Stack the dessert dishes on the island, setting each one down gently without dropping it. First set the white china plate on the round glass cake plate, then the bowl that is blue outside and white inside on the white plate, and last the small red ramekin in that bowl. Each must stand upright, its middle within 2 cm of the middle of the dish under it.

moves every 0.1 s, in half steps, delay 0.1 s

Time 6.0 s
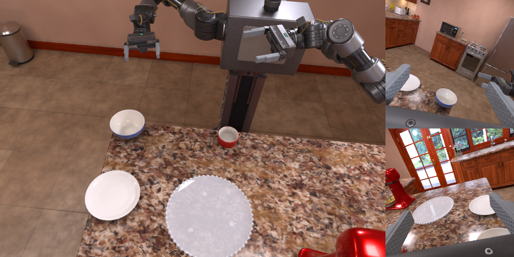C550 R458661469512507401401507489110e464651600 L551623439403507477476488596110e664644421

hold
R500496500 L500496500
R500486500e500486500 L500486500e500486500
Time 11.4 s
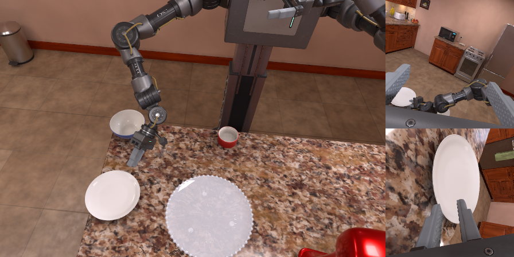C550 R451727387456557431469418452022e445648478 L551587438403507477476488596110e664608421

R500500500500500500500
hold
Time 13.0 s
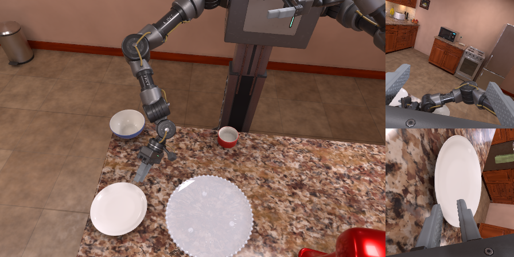C550 R459727372456557431469418452022e454651467 L551587438403507477476488596110e664608421

R499506497
R498508496
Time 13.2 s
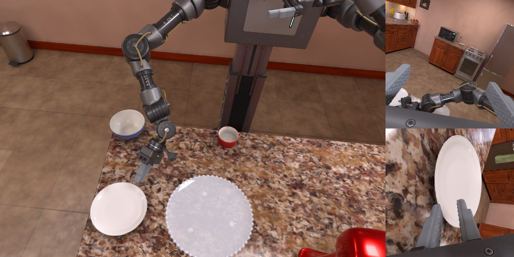C550 R459727372456557431469418452022e454652467 L551587438403507477476488596110e664608421

R498510496
R498510496
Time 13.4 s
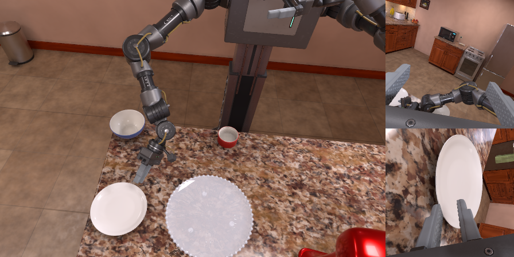C550 R458729372456557431469418452022e455652466 L551587438403507477476488596110e664608421

R498512496
R498510496
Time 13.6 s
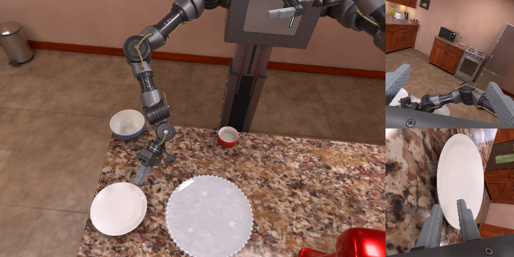C550 R458730371456557431469418452022e456653466 L551587438403507477476488596110e664608421

R499510497
R498510496
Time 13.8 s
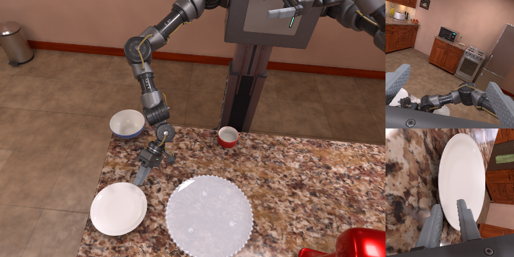C550 R458731371456557431469418452022e456653466 L551587438403507477476488596110e664608421

R498512496
R498512496
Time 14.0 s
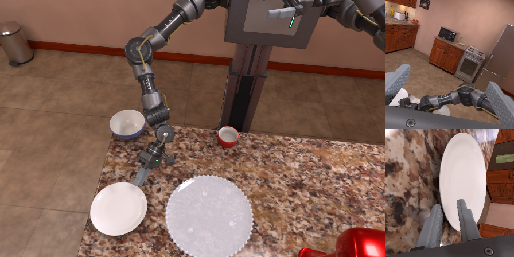C550 R458732370456557431469418452022e457654465 L551587438403507477476488596110e664608421

R498512499
R500512500
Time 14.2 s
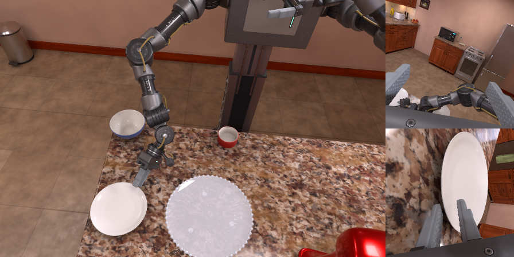C550 R457733370456557431469418452022e458655465 L551587438403507477476488596110e664608421

R500510500
R500510500
